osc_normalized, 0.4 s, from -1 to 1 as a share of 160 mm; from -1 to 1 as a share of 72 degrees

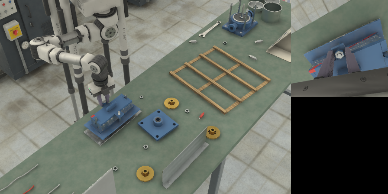R 594 -205 111, 0 0 -100, -6 100 0, 26. Base. Camera 1686 -618 1280, -61 36 -71, 52 85 -2

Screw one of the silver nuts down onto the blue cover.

[0.000, 0.000, 0.000, 0.001, 0.000, 0.040, 1.00, 0.000, 0.000, 0.000]
